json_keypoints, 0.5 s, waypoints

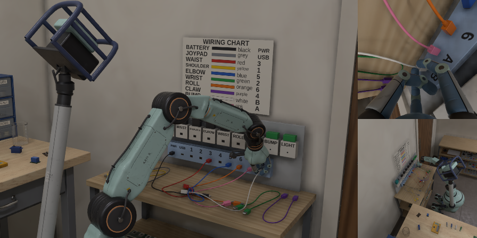R 614 -219 75, 51 7 -85, 86 -5 51, 17, tips 0 28 101, 10 1 145, -11 0 145. Base. Camera -941 -800 652, 83 51 -22, 53 -85 1
{"arm": {"points": [552.7, -226.9, 177.6, 598.7, -218.1, 65.6, 630.3, -220.0, 84.5], "thumb": [0.0, 28.2, 100.5], "index": [9.8, 0.6, 144.9], "middle": [-11.3, 0.3, 144.8]}, "base": [0.0, 0.0, 0.000]}

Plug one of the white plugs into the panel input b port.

{"arm": {"points": [536.3, -225.7, 181.1, 576.1, -216.7, 65.0, 622.2, -219.4, 93.3], "thumb": [0.0, 28.1, 99.9], "index": [12.4, 19.8, 149.6], "middle": [-6.8, 18.3, 148.4]}, "base": [0.4, 0.0, 0.000]}
